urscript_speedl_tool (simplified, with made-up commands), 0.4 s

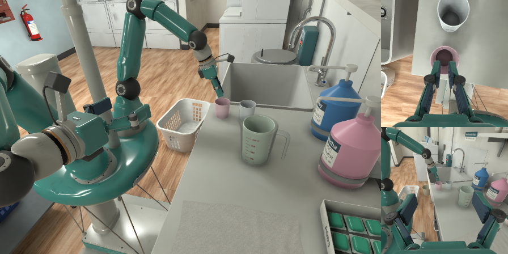R -138 239 410, 51 7 86, 86 -10 -51, 96. L 99 484 909, 37 93 -5, -14 0 -99, 14. Camera 600, -3 59 81, 100 5 0

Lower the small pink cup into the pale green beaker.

right: speedl(in_tool([0.000, 0.000, 0.000, 0.00, 0.00, 0.00]), a=5)
right: rq_move(0)
left: speedl(in_tool([-0.005, 0.001, 0.052, 0.00, 0.00, 0.00]), a=5)
left: rq_move(218)
